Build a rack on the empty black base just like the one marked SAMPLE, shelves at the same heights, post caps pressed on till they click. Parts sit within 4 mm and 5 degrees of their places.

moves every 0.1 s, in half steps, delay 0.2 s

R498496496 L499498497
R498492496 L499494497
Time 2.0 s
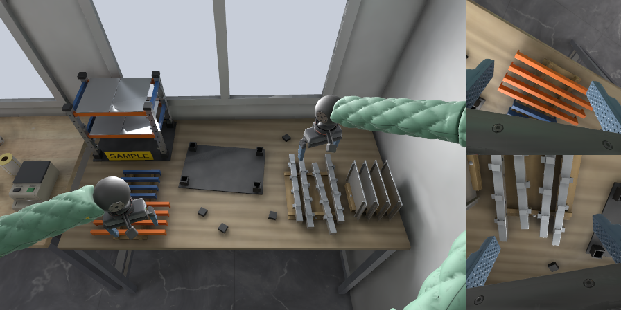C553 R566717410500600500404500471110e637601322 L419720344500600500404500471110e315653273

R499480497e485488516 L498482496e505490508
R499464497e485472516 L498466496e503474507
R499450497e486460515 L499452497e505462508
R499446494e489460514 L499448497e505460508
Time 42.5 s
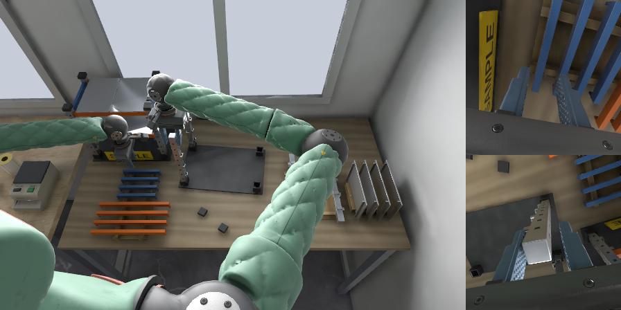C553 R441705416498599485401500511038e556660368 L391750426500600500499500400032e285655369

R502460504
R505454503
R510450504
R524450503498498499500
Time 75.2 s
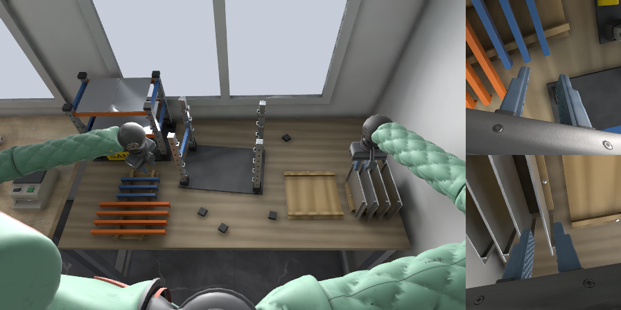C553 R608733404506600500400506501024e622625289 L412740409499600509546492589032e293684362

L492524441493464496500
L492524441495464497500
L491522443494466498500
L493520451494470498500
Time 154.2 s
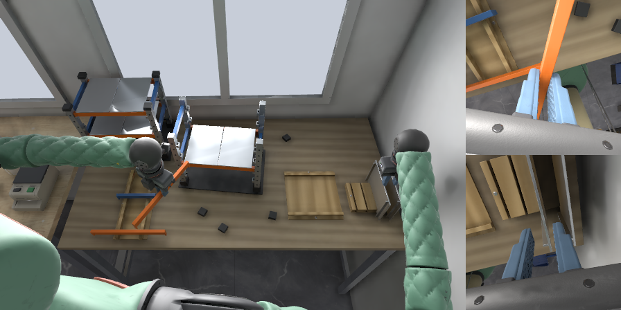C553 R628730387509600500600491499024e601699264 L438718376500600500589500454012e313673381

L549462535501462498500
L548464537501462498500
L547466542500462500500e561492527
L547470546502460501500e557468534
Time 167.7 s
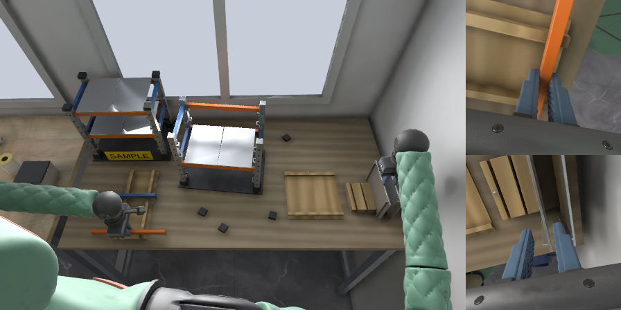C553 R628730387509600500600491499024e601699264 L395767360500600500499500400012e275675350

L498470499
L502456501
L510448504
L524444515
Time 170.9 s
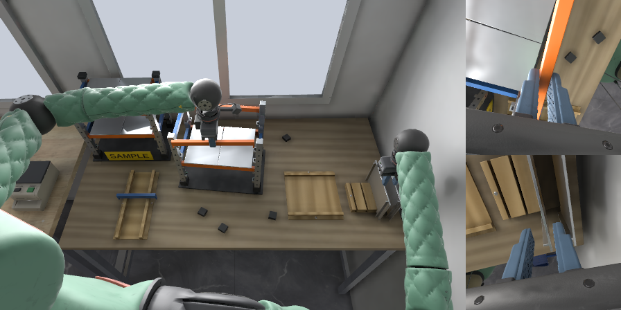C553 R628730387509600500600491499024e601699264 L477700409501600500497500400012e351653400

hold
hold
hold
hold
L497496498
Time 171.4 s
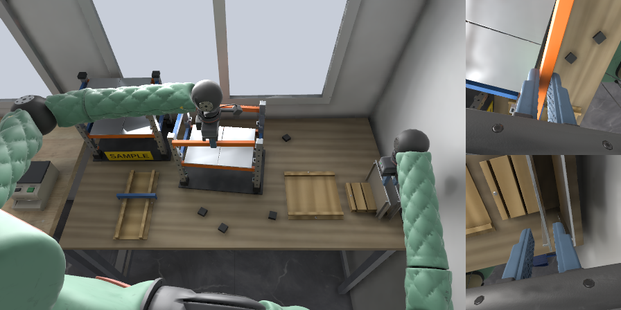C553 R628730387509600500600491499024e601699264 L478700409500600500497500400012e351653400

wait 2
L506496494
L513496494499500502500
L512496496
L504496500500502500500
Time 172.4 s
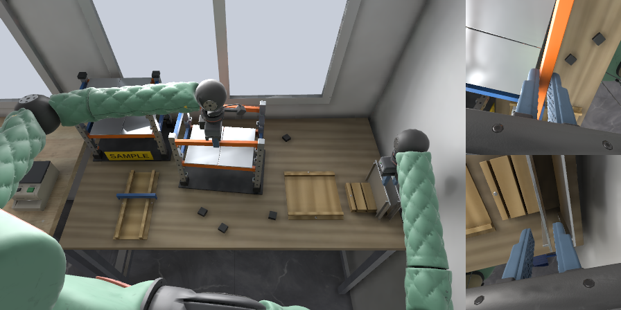C553 R628730387509600500600491499024e601699264 L480700410500600500493500400012e354653400

L492498505
L490500501
L492508497
L494514498
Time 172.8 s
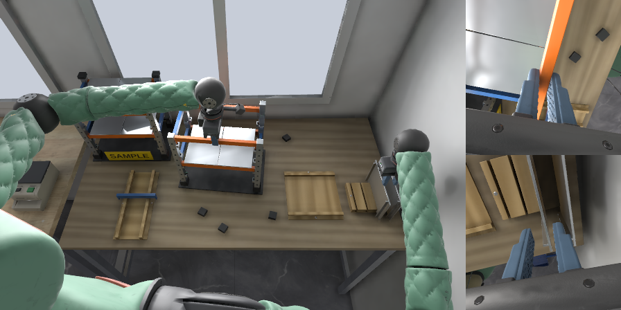C553 R628730387509600500600491499024e601699264 L479700412500600500489500401012e353652400

L497520498
L497520498
hold
L497500498
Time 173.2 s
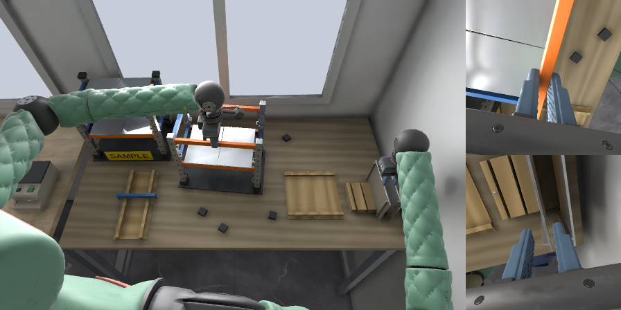C553 R628730387509600500600491499024e601699264 L479705412500600500489500401012e352655399

hold
hold
R499512502500502500500
R500528507
R500536507
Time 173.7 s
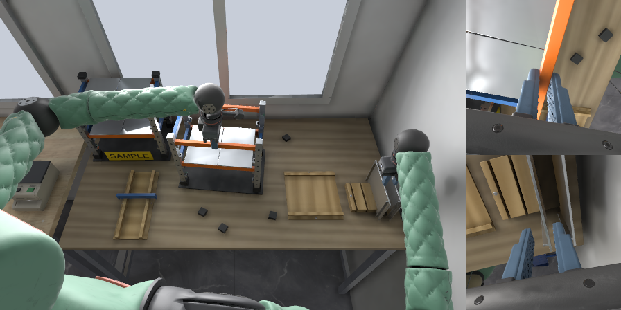C553 R628731387509600500600491499024e601699264 L478705412500600500489500401012e352655399

R502536504
R502536501
R501532498501500498500
R499526497
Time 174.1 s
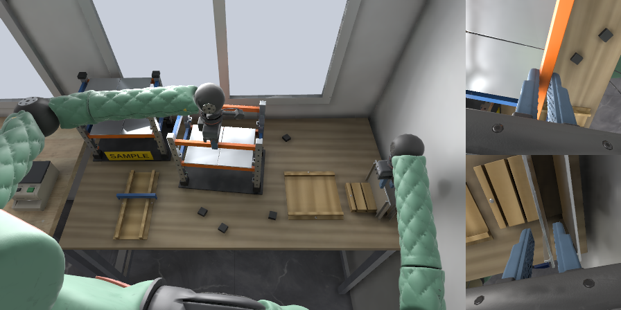C553 R629740389509600500600491499024e599702265 L479705412500600500489500401012e352655399

R499516497
R499508497
hold
hold
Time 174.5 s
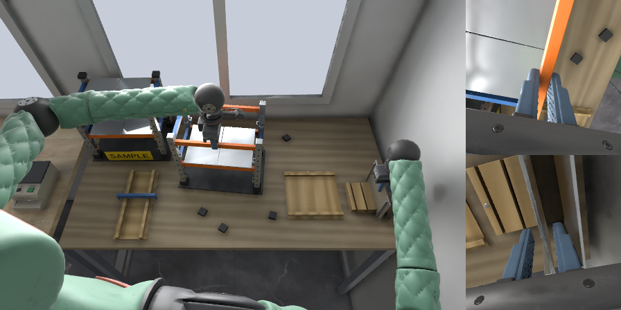C553 R629745389509600500600491499024e597704265 L478705412500600500489500401012e352655399

R497496498500500500476 L499498497500500500510
L499498497500500500508
L497498498
hold
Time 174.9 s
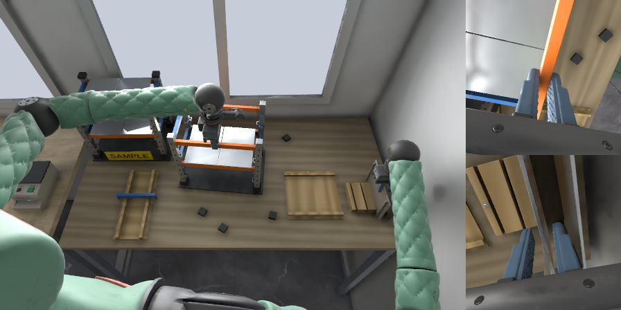C553 R629745389509600500600491499004e597704265 L479705412500600500489500401021e352655399

R499494497 L497494498
R499482497 L499484497
R497468498 L497474498
R493450500502498497500e508486517 L485466493
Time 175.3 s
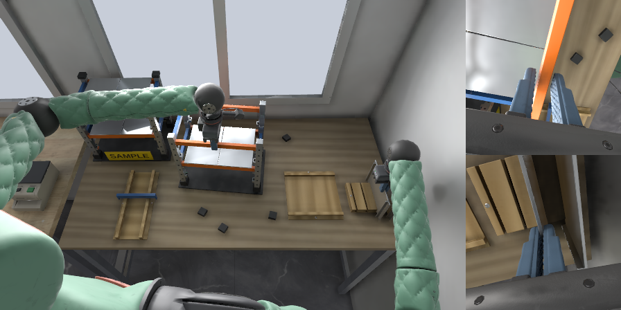C553 R629744389508600500600492499004e597704265 L479704412500600500489500401020e352654399

R485442505505496496500e509486515 L468464487
R473444513511490498500e505492515 L440468479
R459450524516482501500 L418480469500498500500
R451452533522476499500 L401488466500496500500
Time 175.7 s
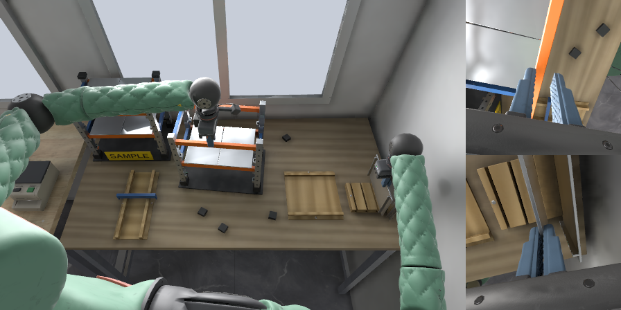C553 R626735390510599504599490502004e599701265 L473698410500600500489500401020e346651399

R445458539524472499500 L395494464500496500513
R441464541527470498500 L390498464
R444462540529472499500 L394506466497498501500
R444460540529472499500e489514510 L397516468497498501500
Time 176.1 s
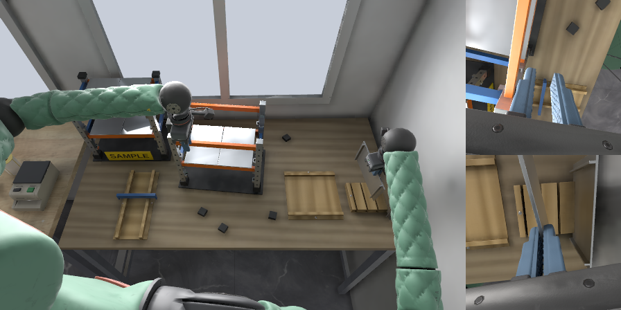C553 R615726399508597522597487520004e598704264 L451697403500600501492501400023e325651394

R442460539527472498500 L399528472500496500500
R441460541527470498500 L401544477e415512451
R439458540527470498500 L406556481499498502500e421516450
R438456541527470498500 L413570488499498502500e429518451
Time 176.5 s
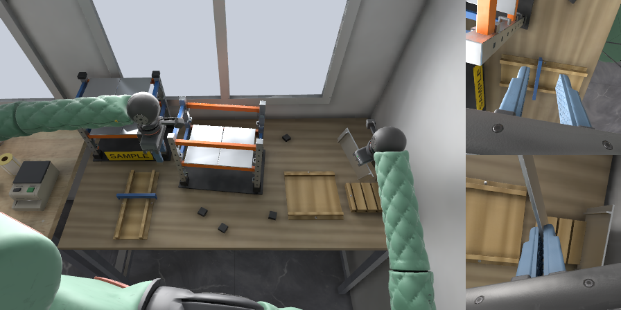C553 R603719408502591542591481537004e596706263 L430703397500600500494500400033e304653384

R440458538527472498500 L423580494500496500500
R440458538528470501500 L430586498500496500500
R439458537528470501500 L436590500
R439456537529470499500 L438594501500498500500
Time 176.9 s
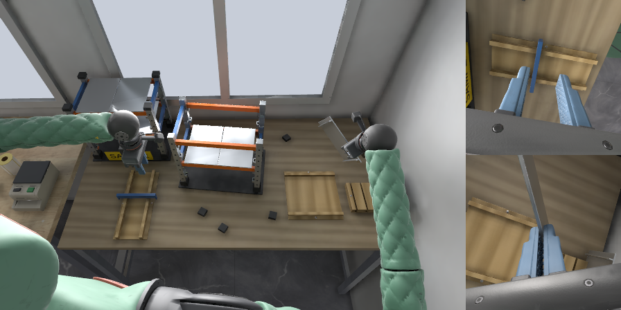C553 R591710416492581558581471551004e593710266 L413719396500600500496500400033e290657372

R440454535527472498500 L440590502500496500500
R438452534527472498500 L438590501
R439452533529472499500 L440582502501498498500
R439452533529470499500e484512533 L442566501501498498500
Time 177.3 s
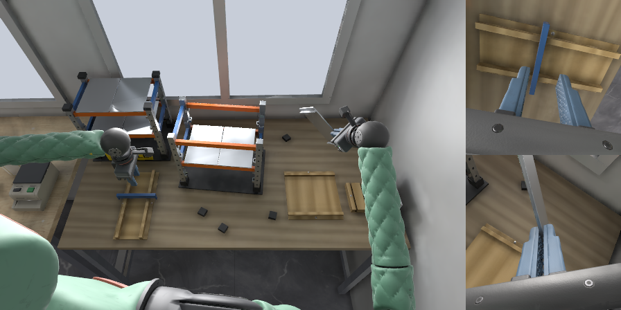C553 R578702425479569570569459560004e589713270 L401739397500600499498499400033e281663363

R440450531527470498500 L452544501502498501500
R442444527527470498500 L472522499
R443446523528472501500 L489504498
R446442518528472501500
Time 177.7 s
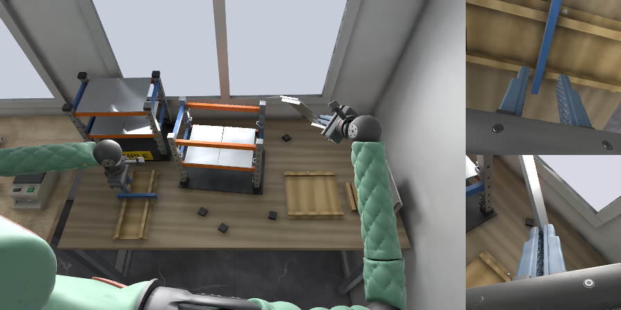C553 R566692432464554576554446565004e587715275 L391750398500600500499500400033e276665357

R443440511529470499500
R441442508527470498500
R433452505527470498500
R427466503528472501500
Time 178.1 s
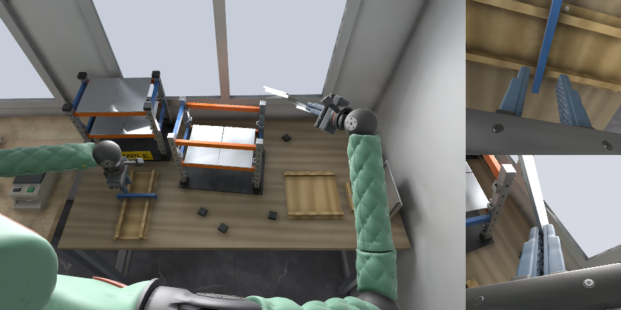C553 R554681435448540575540433563004e583717282 L391750397499600500499500400033e276665356

R423478506528472501500
R423488506526472500500
R421494505527470498500
R421498505529470499500
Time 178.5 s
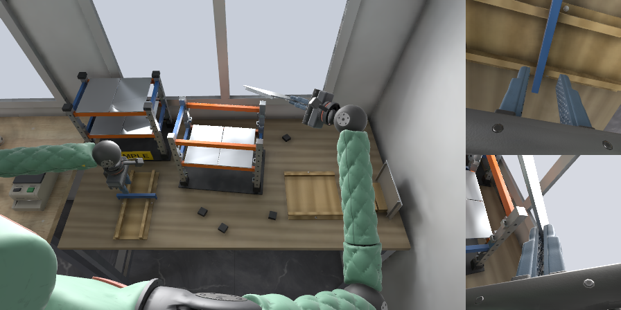C553 R539676437432526569526421556004e576722288 L391750397499600500499500400033e276665356

R424502504526472500500
R422504503526470500500
R424504504526472500500
R422506503528472501500
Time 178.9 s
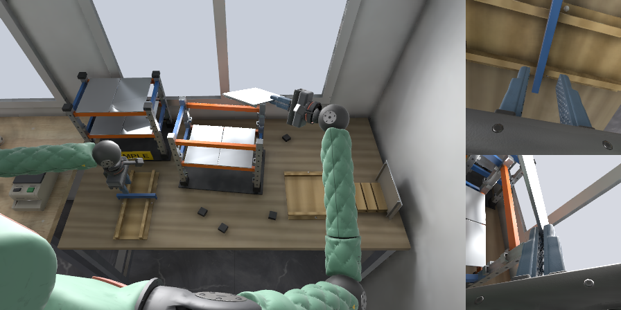C553 R522677439419515556514411543004e566727295 L391750398500600500499500400033e276665356

R422510503527472498500
R427508503527470498500
R428508502526470500500
R428510502526472500500
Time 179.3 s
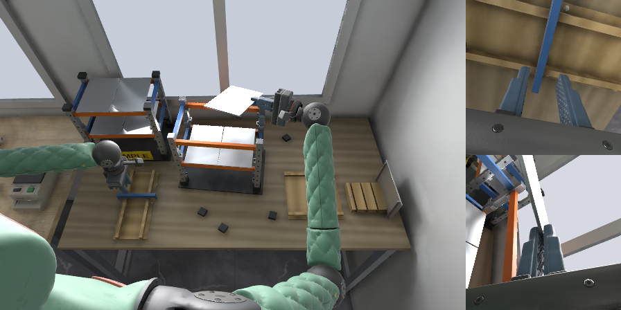C553 R506679440408506539505404527004e555730304 L391750398500600500499500400033e276665356

R428510502526472500500
R428514502523474501500
R431516501519476500500
R439530499512482500500
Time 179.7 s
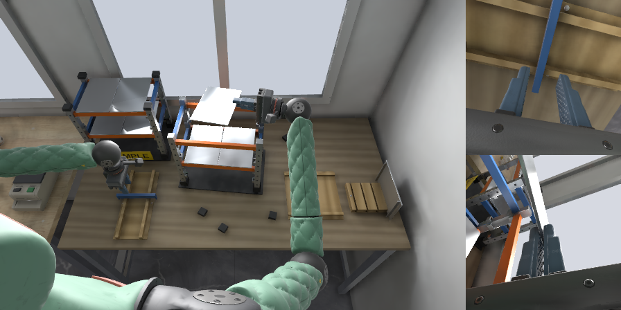C553 R491683441402501520501400509004e545732313 L391750398500600500499500400033e276665356

R457540501504490500500
R471546498499496502500
R482540495496500502500
R488528497
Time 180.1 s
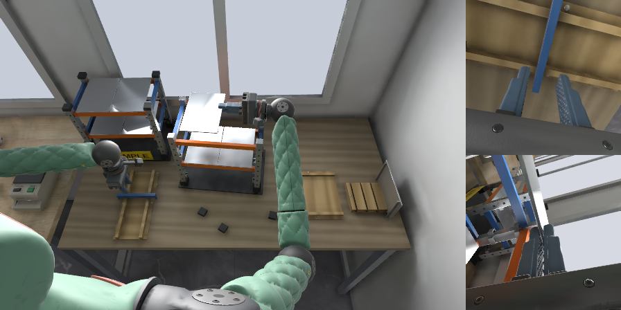C553 R480691442401500511500400504004e539733316 L391750398500600500499500400033e275665356

R489516498497500501500
R494506498
hold
hold
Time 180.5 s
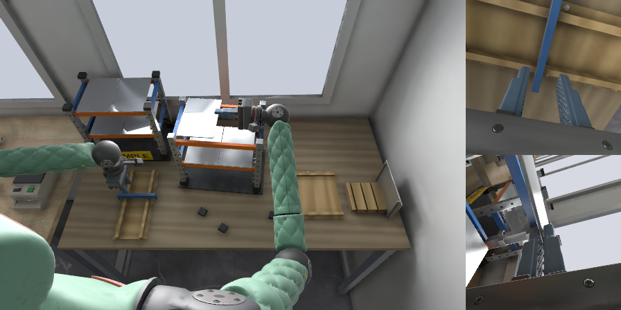C553 R477696442401501511500400506004e537734315 L391750397500600500499500400033e275665356

hold
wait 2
R506496494 L507498497
R508496495
hold
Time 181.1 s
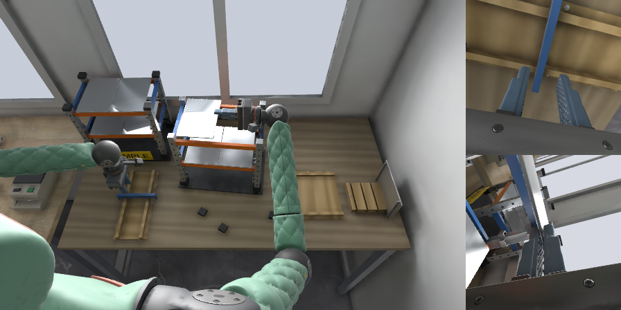C553 R477696442401501511500400506004e537734315 L391750397500600500499500400033e276665357

hold
L502496497
hold
R502500497501500503500
R502504497
R501508498501498503500
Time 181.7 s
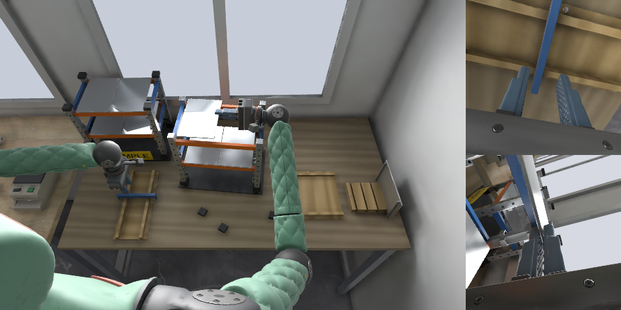C553 R478696442401500511500400506004e537735314 L392750397500600500499500400033e276665357

R501510498
R502508501502500501500
R503506502504502500500
R503502502506500502500
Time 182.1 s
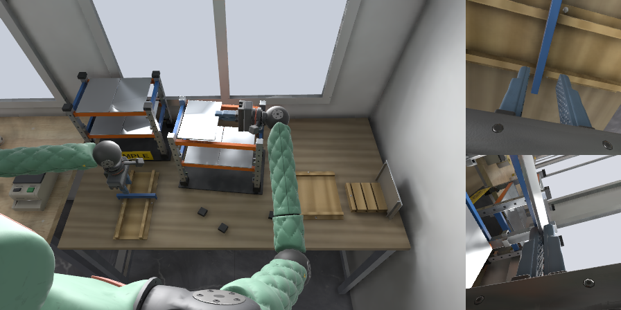C553 R478699442401500511501400505004e536735314 L392750397500600500499500400033e276665357

R503502499506500502500
R501502498504500500500
R500504496504500500500
hold
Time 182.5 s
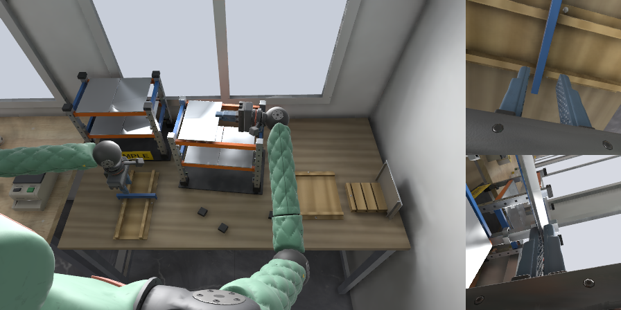C553 R478700443401499511501400501004e536735314 L392750397500600500499500400033e276665357

hold
R504498498
hold
R502498497
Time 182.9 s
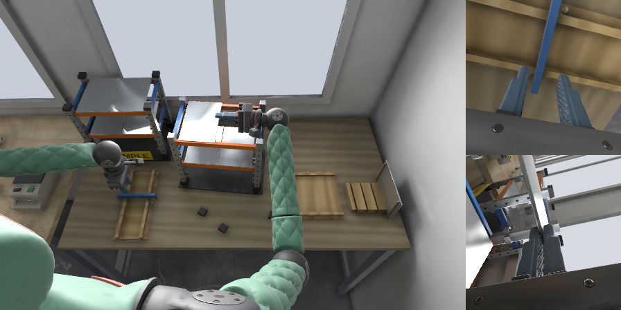C553 R478701442401499510501400500004e535735314 L392750397500600500499500400033e276665357

R502498497500500500510
hold
hold
hold
hold
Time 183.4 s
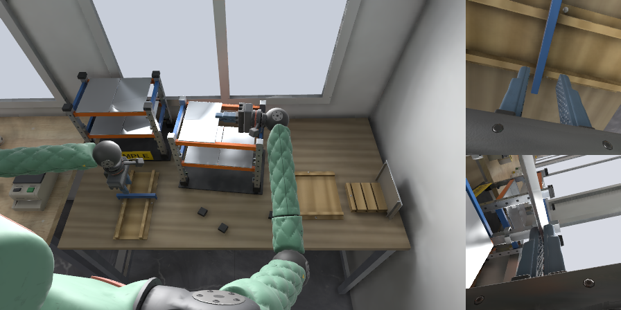C553 R478701442401499511501400500014e536735314 L392750397500600500499500400033e276665357

R512496496
R525496494
R540498492498502499500
R549498490496506500500
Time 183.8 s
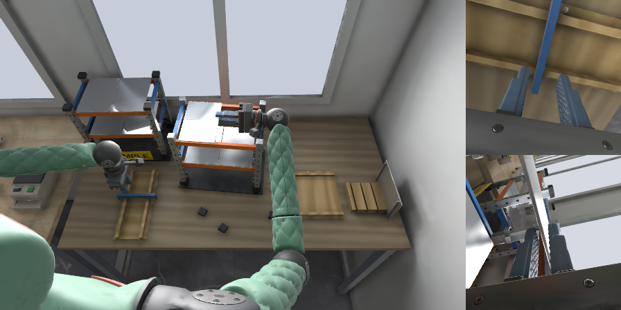C553 R479701442401499511501400500014e537735314 L392750397500600500499500400033e276665357

R558498487490512501500
R563498486485518502500
R567498483478522501500
R570498483476526501510e528506456
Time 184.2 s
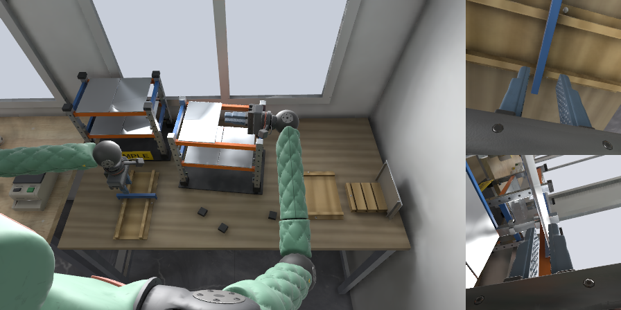C553 R490701440401500517501400505014e543736307 L392750397500600500499500400033e276665357

R571500481475528503500 Le506496509
R571502481473528502500
R571500481473528502500
R569502480473528502500
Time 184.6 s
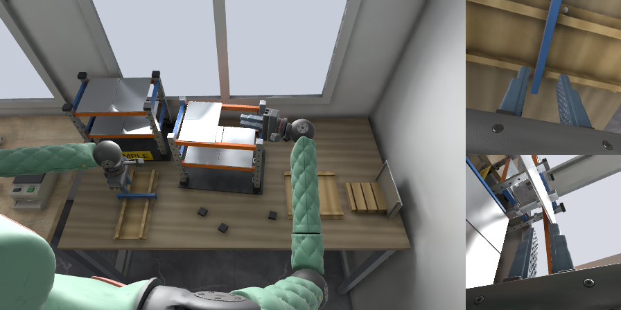C553 R504701437406504535505403523024e550737295 L392750397500600500499500400033e276664357

R570504478475528503500
R570504478475528503500
R569506477473528502500
R567508476474528500500
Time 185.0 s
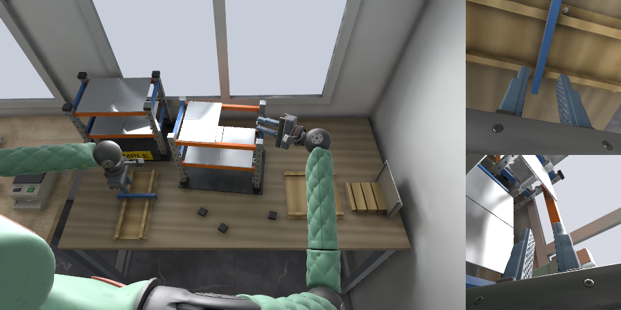C553 R519703433415511552513409540024e559735283 L392750397500600500499500400033e276665357

R568514472474528500500
R564516470475528503500
R561520467473528502500
R560526465474528500500e529484454
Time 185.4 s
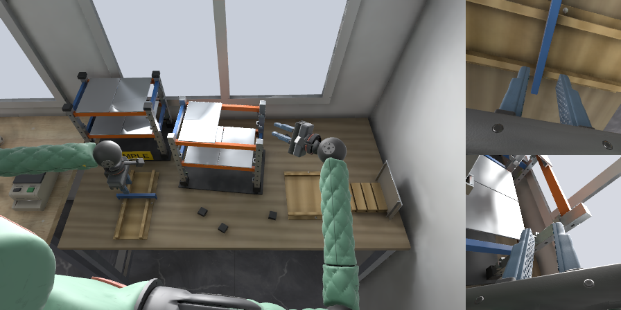C553 R534705428427522565523419554024e568732270 L392750397500600500499500400033e276665357

R555530461474528500500
R552536459473528502500
R547536459473528502500 L498498499
R546540458474528500500
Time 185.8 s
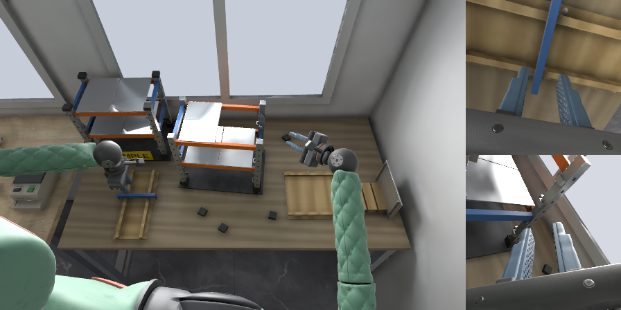C553 R546712420441535573536431562024e574728258 L392750397500600500499500400033e276665357

R547540459474528500500
R551538461473526502500
R554532463473526502500
R560528465473528502500
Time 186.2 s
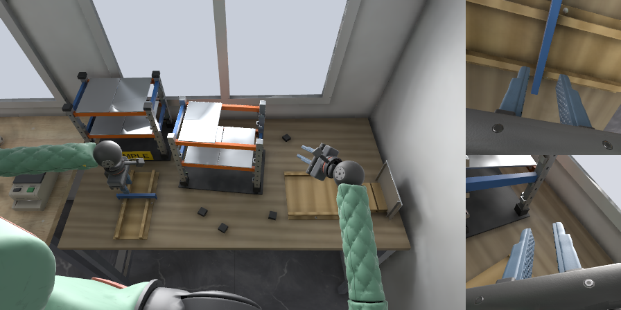C553 R557720412456549575550443566024e577725247 L392750397500600500499500400033e276665357

R565522468474528500500
R568518472474528500500
R569514473472528499500
R568512474471528501500
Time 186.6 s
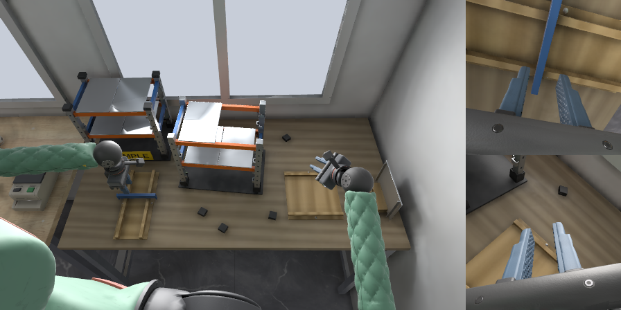C553 R570727405470563572564457564024e581721243 L392750397500600500499500400033e276665357

R572508477471528501500
R570508478474528500500
R570506478474528500500
R570502478474528500500
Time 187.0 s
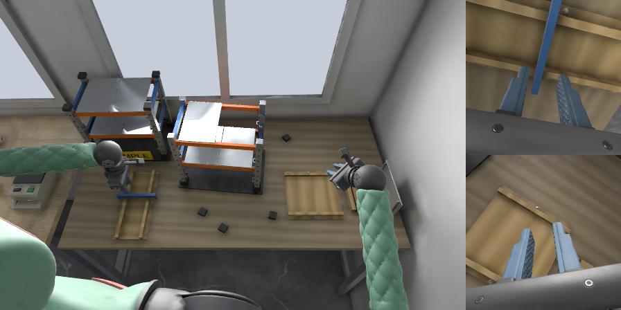C553 R585730400483576562577471557024e586717243 L392750397499600500499500400033e276665357

R571502481471528501500
R571502481471528501500
R569500480474528500500e532468535
R570498478474528500500e531466536
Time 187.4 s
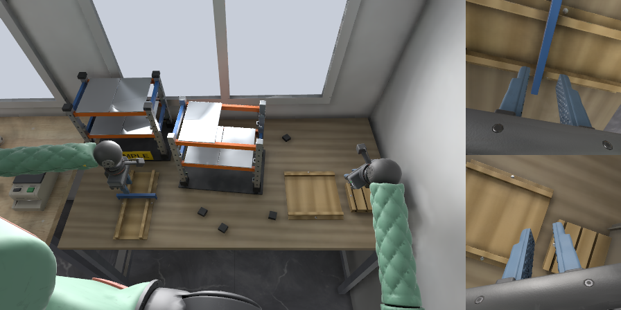C553 R601731396493587549587482545024e591712248 L392750397499600500499500400033e276665357

R570498478471528501500e529466540
R569498480473528502500
R570498478474528500500
R568498479474528500500
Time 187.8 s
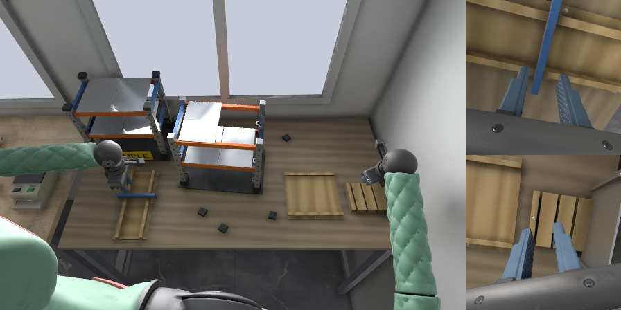C553 R616732392500595531595490529024e597705254 L392750397499600500499500400033e276665357

R568496479472528499500
R565498480473526502500
R554496482478522501500e516472546
R543496485481518500500
